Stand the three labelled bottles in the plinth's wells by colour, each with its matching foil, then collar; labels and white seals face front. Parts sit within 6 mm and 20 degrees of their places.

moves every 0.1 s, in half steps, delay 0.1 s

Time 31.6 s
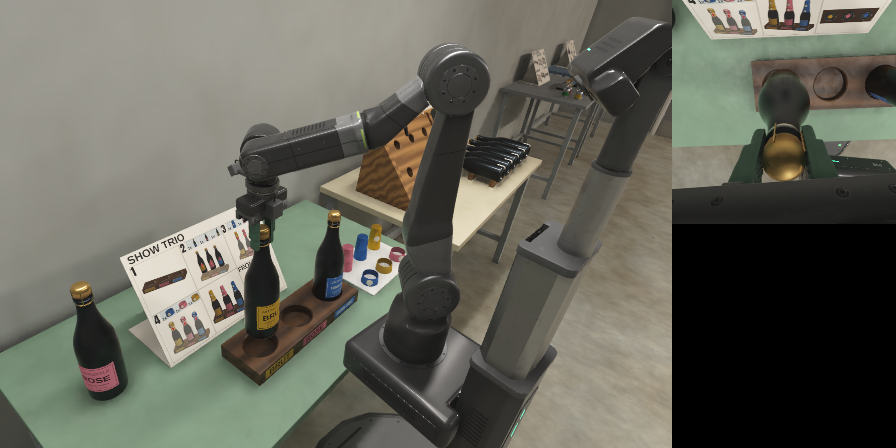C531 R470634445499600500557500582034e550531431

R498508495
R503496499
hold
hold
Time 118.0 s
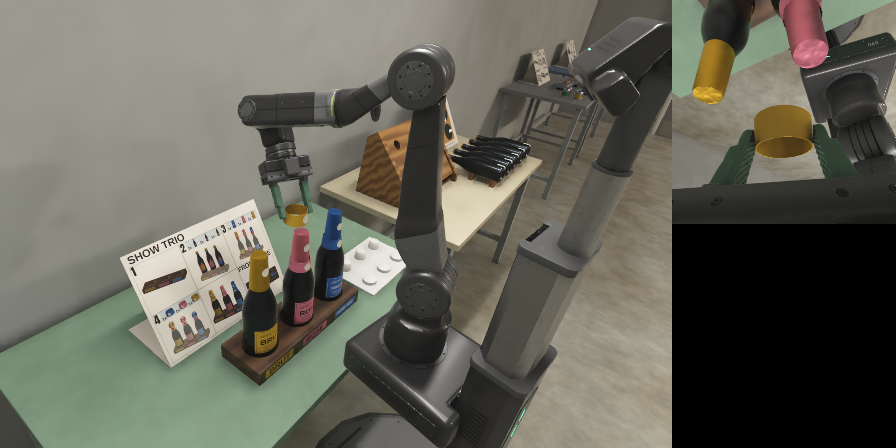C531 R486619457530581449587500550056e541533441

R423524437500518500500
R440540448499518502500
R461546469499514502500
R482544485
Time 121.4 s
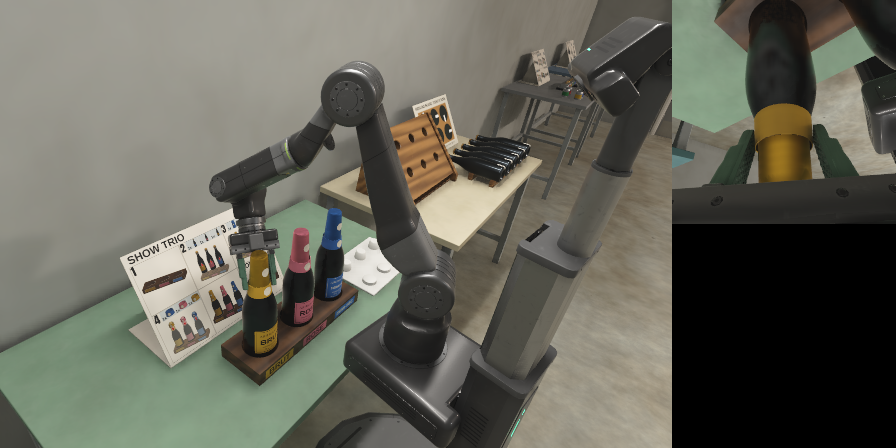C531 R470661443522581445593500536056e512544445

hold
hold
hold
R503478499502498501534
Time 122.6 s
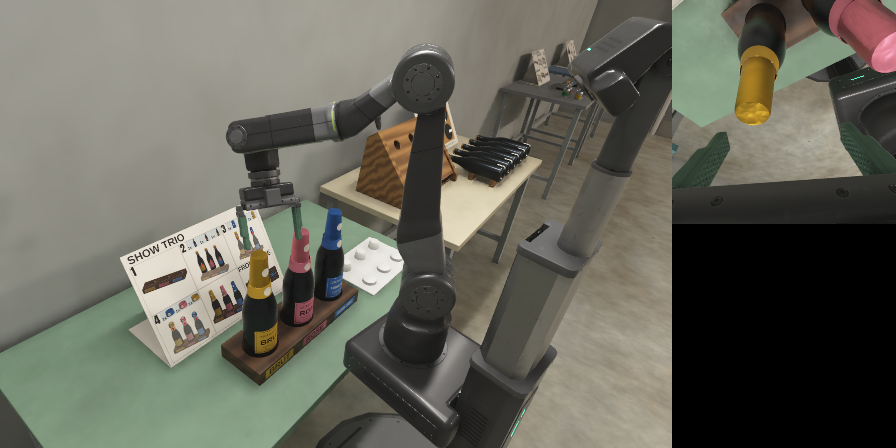C531 R479629446519591464588500547110e541533436

R593462536519486511500
R595474537517488510500
R590482534516490509500
R571490528513492506500
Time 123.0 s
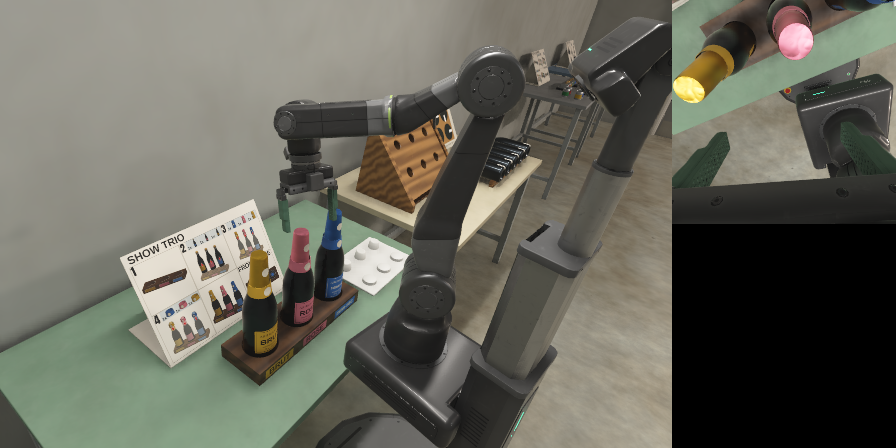C531 R499621454513597479583501555110e566531430

R549496518507494503500
R524500509
hold
hold
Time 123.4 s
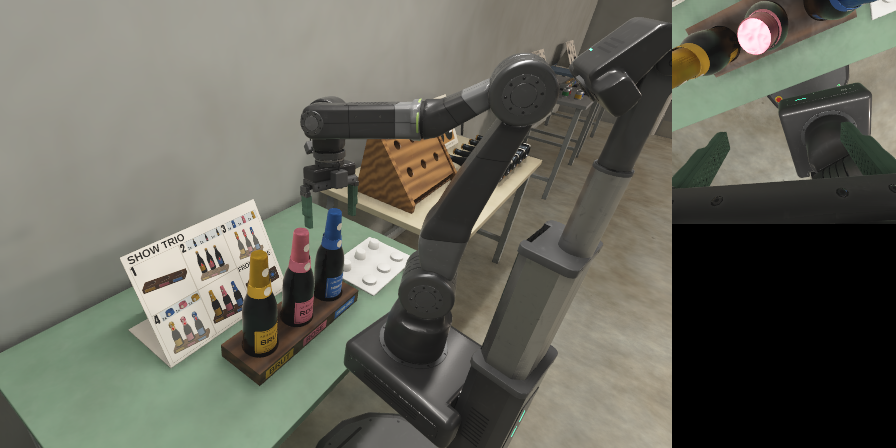C531 R508620458511598484581500558110e578532426

hold
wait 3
R499500502
hold
hold
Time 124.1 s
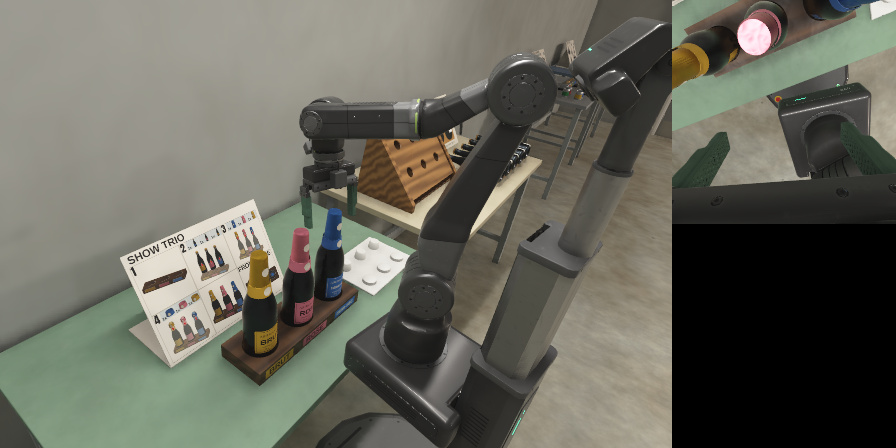C531 R508620458511598484581500558110e578532426

hold
hold
hold
hold
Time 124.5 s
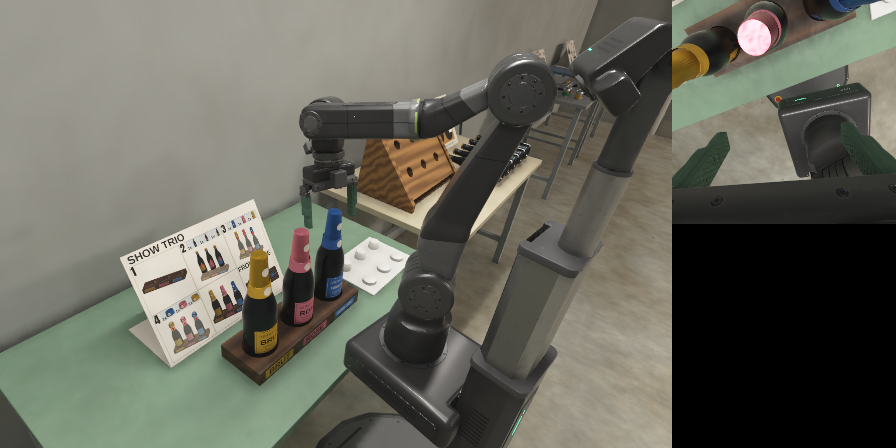C531 R508620458511598484581500558110e578532426

hold
hold
hold
hold
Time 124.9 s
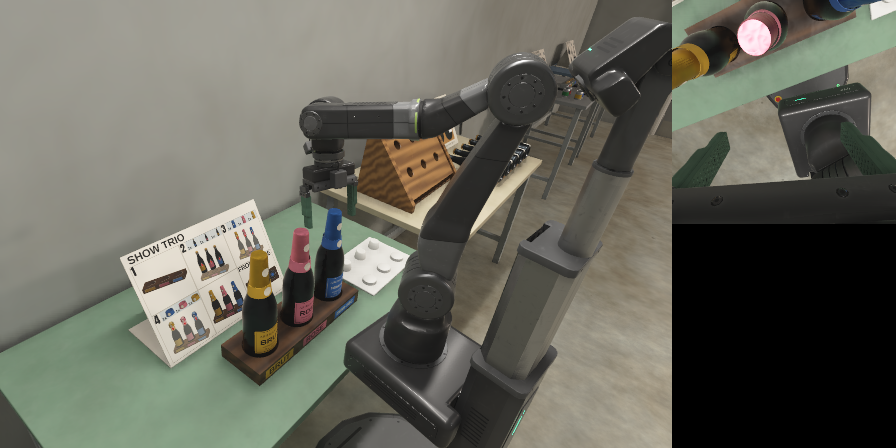C531 R508620458511598484581500558110e578532426

done
